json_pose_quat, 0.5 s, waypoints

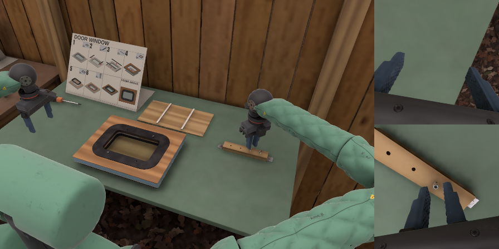R 710 -433 55, 0 0 -100, 58 -81 0, 20. L 642 395 122, 0 0 -100, -98 22 0, 88. Base. Camera -175 -299 870, 76 11 -64, 14 -99 1
{"right": {"position": [0.710, -0.433, 0.055], "rotation": [0.000, 0.952, 0.306, 0.001], "gripper": 0.020}, "left": {"position": [0.642, 0.395, 0.122], "rotation": [0.001, 0.625, -0.781, -0.002], "gripper": 0.088}, "base": [0.000, 0.000, 0.000]}

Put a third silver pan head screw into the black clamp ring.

{"right": {"position": [0.710, -0.432, 0.039]}, "left": {"position": [0.642, 0.394, 0.122]}}
